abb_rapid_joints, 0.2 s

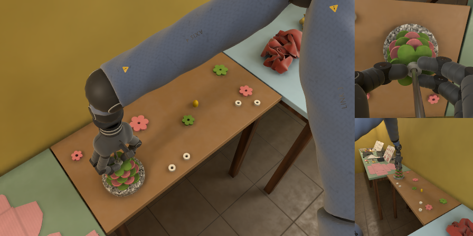R joints -19 126 4 117 -54 22 86, 609 -556 109, 5 5 -100, 68 73 7, 12, tips 0 -20 159, 15 14 160, -15 15 161. Torso joints 546. Base. Camera 378 -192 893, 8 -57 -82, -99 -13 0
MoveAbsJ [-18.6,126.1,4.3,116.9,-54.2,22.3,85.7], vmax, fine, tool0;
g_MoveTo 12.0;
Set_thumb [0.0,-19.9,158.9];
Set_index [15.2,14.1,160.1];
Set_middle [-15.2,15.1,160.7];
Set_torso [546.0];
Set_base [0.0,0.0,0.0];

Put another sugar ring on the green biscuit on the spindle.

MoveAbsJ [-18.6,126.1,4.3,116.9,-54.1,22.2,85.7], vmax, fine, tool0;
g_MoveTo 0.0;
Set_thumb [0.0,-18.4,158.4];
Set_index [15.2,12.6,159.1];
Set_middle [-15.2,13.1,159.7];
